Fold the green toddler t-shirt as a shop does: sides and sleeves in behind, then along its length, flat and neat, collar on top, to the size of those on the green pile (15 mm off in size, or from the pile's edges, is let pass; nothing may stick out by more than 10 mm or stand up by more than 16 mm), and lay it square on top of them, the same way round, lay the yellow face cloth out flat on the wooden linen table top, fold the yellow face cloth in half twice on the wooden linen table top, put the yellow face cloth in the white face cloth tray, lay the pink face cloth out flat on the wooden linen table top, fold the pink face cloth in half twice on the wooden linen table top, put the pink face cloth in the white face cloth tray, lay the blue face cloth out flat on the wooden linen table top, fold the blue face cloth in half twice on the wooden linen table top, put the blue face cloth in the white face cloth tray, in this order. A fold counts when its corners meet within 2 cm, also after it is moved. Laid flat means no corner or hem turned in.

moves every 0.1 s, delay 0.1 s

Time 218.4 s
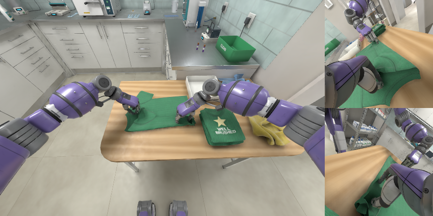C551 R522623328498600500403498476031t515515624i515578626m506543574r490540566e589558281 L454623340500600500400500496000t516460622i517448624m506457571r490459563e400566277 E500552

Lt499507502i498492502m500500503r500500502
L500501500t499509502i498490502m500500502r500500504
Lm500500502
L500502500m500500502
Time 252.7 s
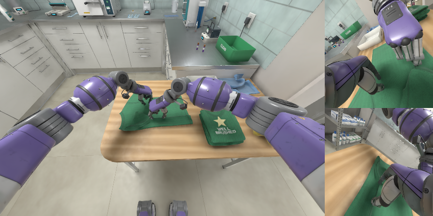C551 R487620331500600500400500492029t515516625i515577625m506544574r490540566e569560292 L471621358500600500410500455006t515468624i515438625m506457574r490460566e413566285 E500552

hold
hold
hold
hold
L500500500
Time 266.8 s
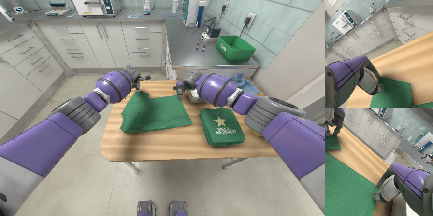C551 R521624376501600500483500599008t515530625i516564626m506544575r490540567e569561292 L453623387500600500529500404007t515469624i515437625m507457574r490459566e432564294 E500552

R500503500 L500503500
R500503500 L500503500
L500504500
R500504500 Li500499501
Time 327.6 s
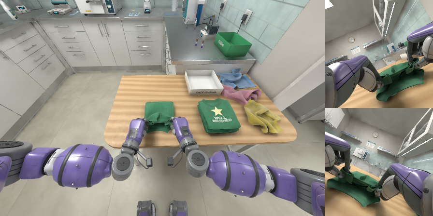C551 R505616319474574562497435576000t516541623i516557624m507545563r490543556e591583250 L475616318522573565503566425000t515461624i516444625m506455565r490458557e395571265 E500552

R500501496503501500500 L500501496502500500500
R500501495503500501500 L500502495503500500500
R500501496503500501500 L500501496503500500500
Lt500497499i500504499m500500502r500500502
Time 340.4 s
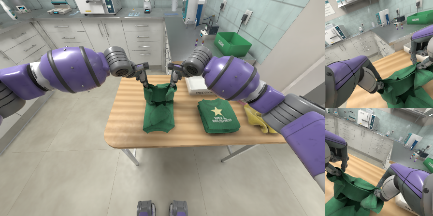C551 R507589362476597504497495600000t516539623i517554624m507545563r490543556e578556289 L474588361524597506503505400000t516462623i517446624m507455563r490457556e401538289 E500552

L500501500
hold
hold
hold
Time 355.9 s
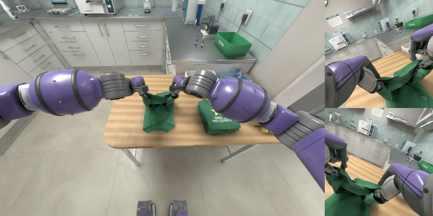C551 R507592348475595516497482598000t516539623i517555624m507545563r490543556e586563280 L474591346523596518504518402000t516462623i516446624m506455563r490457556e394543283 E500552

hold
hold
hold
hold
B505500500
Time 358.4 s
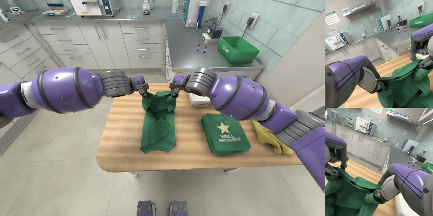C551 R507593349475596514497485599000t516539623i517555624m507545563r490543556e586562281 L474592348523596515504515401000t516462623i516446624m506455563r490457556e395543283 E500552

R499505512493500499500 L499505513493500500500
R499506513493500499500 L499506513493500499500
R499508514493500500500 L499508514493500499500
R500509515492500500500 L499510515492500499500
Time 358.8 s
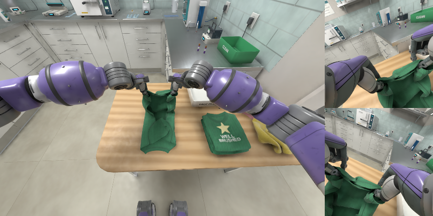C551 R507595354476597503497496600000t516539623i517555624m507545563r490543556e581561285 L473595353524597505504504400000t516462623i516446624m506455563r490457556e398542287 E500552

R500510516492500500500 L500511516492500500500
R500512517492500500500 L500511517492500500500
R499513518492500500500 L499513518491500500500
R500514518491500499500 L499514518491500499500e518499512
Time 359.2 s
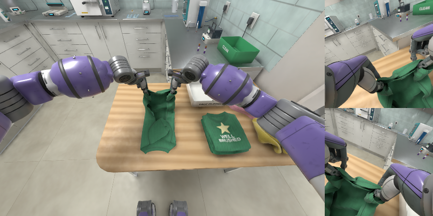C551 R507600361476597491497508600000t516539623i517555624m507545563r490543556e575560289 L473600360524597493504491400000t516462623i516446624m506455563r490457556e404542291 E500552

R500516519491500499500 L499516519492500499500
R500518519492500499500 L499518519492500500500
R500519518493500500500 L499520518492500500500
R500519517493500500500 L499520517493500500500
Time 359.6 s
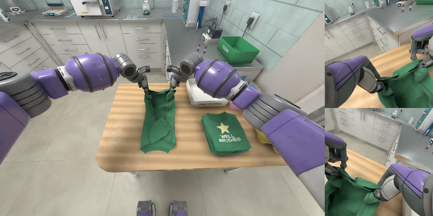C551 R507606367477595480497519598000t516539623i517555624m507545563r490543556e568559293 L473606366525595482503481402000t516462623i516446624m506455563r490457556e410543294 E500552

R500518516493500500500 L500519515493500500500
R499518515494500499500 L500518514494500500500
R500517513495500499500 L499516512495500500500
R500515511495500500500 L499516511495500500500
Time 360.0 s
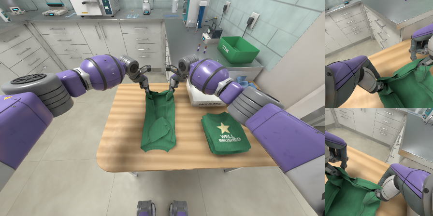C551 R507614373477593471496529596000t516539623i517555624m507545563r490543556e556557297 L473613372525593473503471404000t516462623i516446624m506455563r490457556e421546298 E500552

R500513509496500500500 L500514509496499500500
R500511507497501500500 L500511507497499500500
L499506504
R500502501
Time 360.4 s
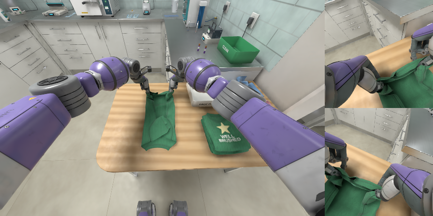C551 R507619376476591466496534594000t516539623i517555624m507545563r490543556e544554299 L473618375526591468503466406000t516462623i516446624m506455563r490457556e431549300 E500552

R500500500500500499500
hold
hold
L500500500
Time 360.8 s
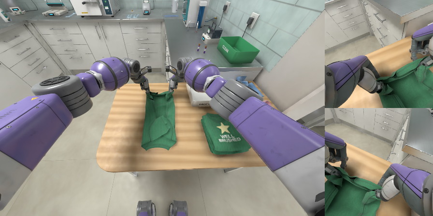C551 R507619376477591466497535594000t516539623i517555624m507545563r490543556e543553300 L473619375526591468504466406000t516462623i516446624m506455563r490457556e432549300 E500552

hold
hold
L500500499
hold
hold
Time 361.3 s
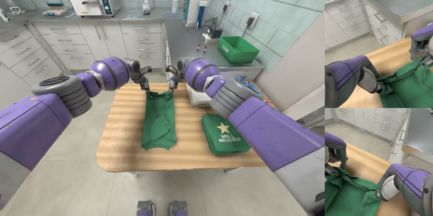C551 R507619376477591466497535594000t516539623i517555624m507545563r490543556e543553300 L473619375526591468504466406000t516462623i516446624m506455563r490457556e432549300 E500552

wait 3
R500500502501500500500 L501500501
R500500503502500500500 L501501502501501501500
R499500504503500501500t500505499 L500501503502501501500t500494499i501505499m500500502r500501502
R500500503503500501500i500496499 L500500503503500500500t500501500i500498500m500500504r500502506
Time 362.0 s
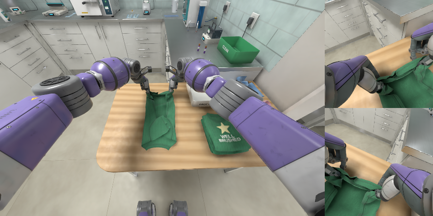C551 R507619377477592467497533594000t516539623i517555624m507545563r490543556e543553300 L473619375525591468503466406000t516462623i516446624m506455563r490457556e432549300 E500552

R500500503503500500500t500502499i500498499m500500502r500499502 L500500503503500500500t500505501i499493501m500502508r500501507
R500500503503500500500t500496501i499503501m499500504r500499505 L500501503i499494501m500501509r500500507
R499500504503500500500t500492501i499507501m499499509r500496507 L500500504503500500500t500506501i499494501r500501505
R499499505503500500500t500492501i499507501m500499505r500498507 L501499505504500500500m500500502
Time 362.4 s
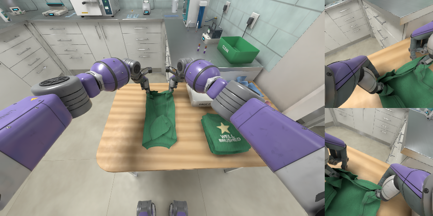C551 R506619378476593471497529596000t515537623i516557624m506545566r490542559e544555299 L473619377525593472503470405003t515466624i516440626m506457572r490459564e432550300 E500552

R498498506504500500500i499505501m500500503r500499505 L501498506504500500500i500498500m500500501
R498498506504500500500t500496500i500503500m500500502r500501503 L502498505504500500500
R498499505504500500500i500502500 L502498506504500500500t500502500i500498500
R498499505504500500500m500500502r500500501 L500499505504500500500
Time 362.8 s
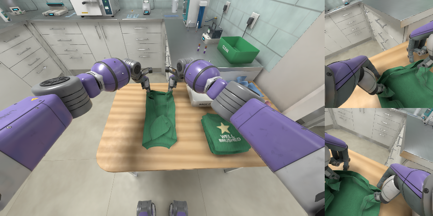C551 R506618381477594476497524597008t515530624i515563625m506544571r490540565e544555299 L473618379525594477503476403007t515469625i516437626m507457574r490460566e431550300 E500552

R498498505505500500500m500500502 L501498506505500500500
R498497506505500501500i500501500 L501497505505500500500t500501500
R498496505505500501500 L501496505505500500500
R498496505505500500500m500500501 L501496505505500500500t500501500i499499500
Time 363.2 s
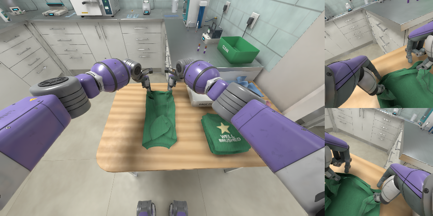C551 R505617383476595481496518598010t515529624i516564625m506544573r490540566e545555299 L474618381525595483503481402010t515471625i516436626m507457574r490460566e431550300 E500552

R498496505505500500500i499501500 L501497506505500501500
R498496505505500500500t500499500 L501496506505500501500i500498500
R499494505505500500500 L501493505505500500500i500499500e495494501
R500491504505500500500 L500490504505500500500t500501500i500499500
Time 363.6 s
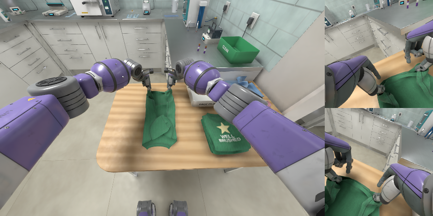C551 R504616385476596488496511599010t515529624i515565625m506544574r490540566e547556299 L474616384524597489503488401011t515472625i515435626m507457574r490460566e430549299 E500552

R500489504505500500500e511497500 L500489503505500500500
R500488503505500501500t500499500i500501500 L500489503505500500500i500499500
R500488504505500501500 L499489504505500500500
R500489503504500500500 L500489504504500500500
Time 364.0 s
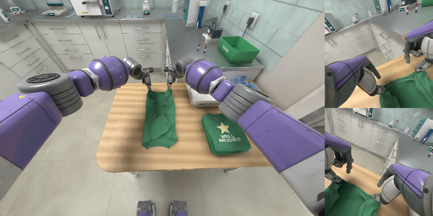C551 R504611387476597495496504600012t515528624i515565625m506544574r490540566e551556298 L474612385524597496503495400012t515472625i515435626m507457574r490460566e426547299 E500552

R500493502503500500500 L500493502503500500500
hold
hold
hold
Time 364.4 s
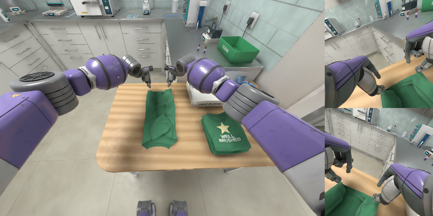C551 R504609388476597499496500600012t515527624i515566625m506544574r490540566e553556298 L474609387524597501503500400012t515472625i515434626m507457574r490460566e424546299 E500552

hold
R501500495501500500500 L501500495501500500500
R503500488502500500500 L501500490502500500500
R505501482503500500500 L501500485503500500500
R505501479503500500500 L502500482503500500500
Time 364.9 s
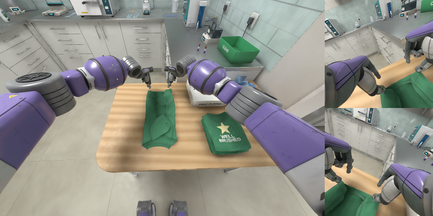C551 R505608386476597501496498600012t515527624i515566625m506544574r490540566e557557297 L474609385524597502503501400012t515472625i515434626m507457574r490460566e422546298 E500552

R505501477503500500500 L502501480504500500500
R506501475504500500500 L502501479504500500500
R506502474504500500500 L502502477505500500500e481503490
R506502472505500501500 L502502476505500500500
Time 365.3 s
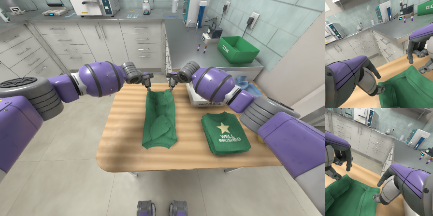C551 R507609377476597506496493600012t515527624i515566625m506544574r490540566e567562291 L475609377524597507503507400012t515472625i515434626m507457574r490460566e414547295 E500552

R506502472505500501500e525508482 L501502475505500500500
R506503471505500500500 L501502475505500500500
R506505469505500500500 L501505473505500500500
R506508467505500500500 L501508472505500500500
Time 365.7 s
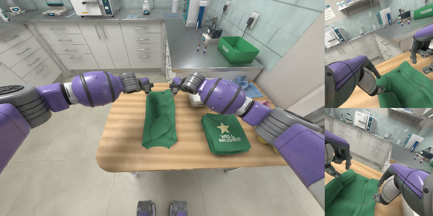C551 R509609366475596514497485599012t515527624i515566625m506544574r490540566e578566284 L476610367523596515503515401012t515472625i515434626m507457574r490460566e407550290 E500552

R505509471505499500500 L501509476506500500500
R504511476505499500500 L501510482505500500500
R502513488 L501511491503500500500
R500514497502500500500 L501513498502500500500e502505499
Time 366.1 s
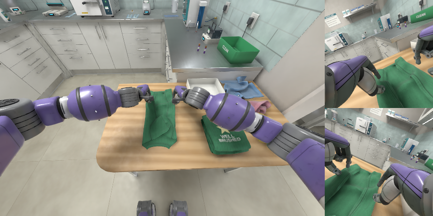C551 R511614354475595521496477597012t515527624i515566625m506544574r490540566e585572274 L476613358523595523504523403012t515472625i515434626m507457574r490460566e402556284 E500552

R497514504 L501513504e505504502
R496513507 L501511507
R496508511 L501508508
R496503512e492498508 L501503510
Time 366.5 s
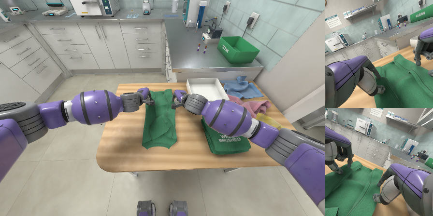C551 R510618355475594522496476597012t515527624i515566625m506544574r490540566e583574273 L476618359523594524504524403012t515472625i515434626m507457574r490460566e404557285 E500552

R494500513t500502500i500498500e492497509 L500500511
R495500513t501507499i501493499m500500497r500500497e492498508 L500500511
R495500513i501493498e491499508 L501500511
R495500512m500500497r500500497e491498507 L500500511
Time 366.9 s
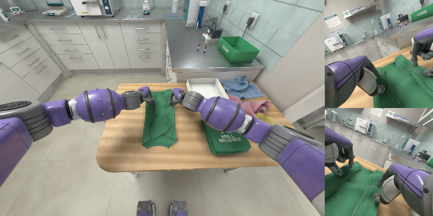C551 R508619360475594522496476597009t515529624i515564625m506544574r490540565e580573277 L477619363523594524504524403012t515472625i515434626m507457574r490460566e406557286 E500552

R495500512t500501500i500499500m500500497r500500497e491498507 L500500510
R495499512t499499500i499502501m500500497e491498507 L500500510
R495500512t499498500i499503501r500501498e491499507 L500501511
R495500513t500498501r500501500e490498507 L500500511
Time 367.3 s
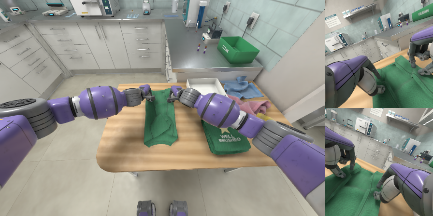C551 R507619365475594522496476597004t516533623i516560624m507544570r490540561e576573280 L477619367523594524504524403012t515472625i515434626m507457574r490460566e409557288 E500552

R495500513m500500501r500500501e490498507 L500500511
R495499513t500496501i500505501m500500505r500499505e490497507 L500500511
R496500513r500499505e490497508 L500501511499500500500
R497500515499500501500m500499503 L499500512498500500500
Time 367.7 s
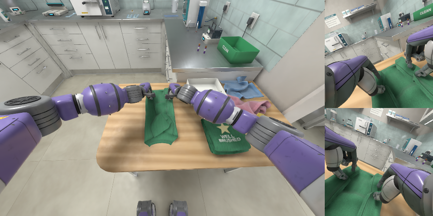C551 R504619371475594522496476597009t515529624i516564625m507544572r490540564e571571284 L477619372523594524504524403012t515472625i515434626m507457574r490460566e412556290 E500552

R498500516498500501500m499500502 L499500513
R498500516498500500500 L500500514498500500500
R498500515498500499500i499500500 L499501513498500500500
R498501515 L500500513498500500500
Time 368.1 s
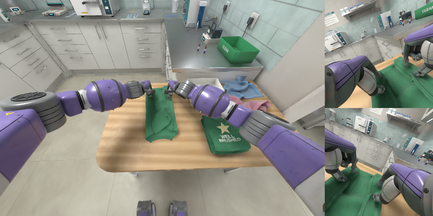C551 R503619377475595520496479598012t515528624i516566625m506544574r490540566e566569288 L476619377523595521503521402012t515472625i515434626m507457574r490460566e416555293 E500552

R498500515498500500500 L499500513498500500500
R498500516 L499500514
R499499516498501500500 L499501513498500500500
R498499515498501500500 L499500512498500500500
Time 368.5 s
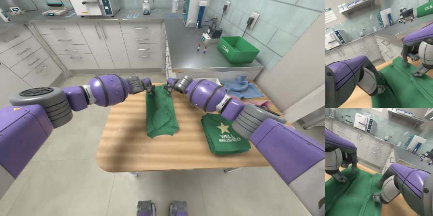C551 R503619382475595517496481598012t515528624i515566625m506544575r490540566e561567291 L476619382523595519503519402012t515472625i515434626m507457574r490460566e419554295 E500552

R499495512496500500500 L499495511496500500500
R501492509494500500500 L497491509494500500500e509484509
R502487508493500499500 L497488508493500500500
R503488507493500499500 L497488507493500500500
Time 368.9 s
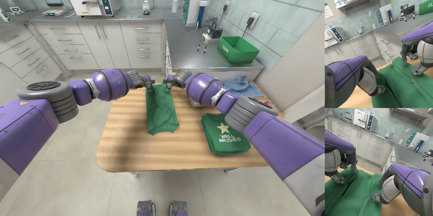C551 R502618387475596512496487599012t515528624i515566625m506544575r490540566e556562295 L476618386524596513503513401012t515472625i515434626m507457574r490460566e424550298 E500552

R501492505 L499492504
hold
R500500500
R500499500500500500500
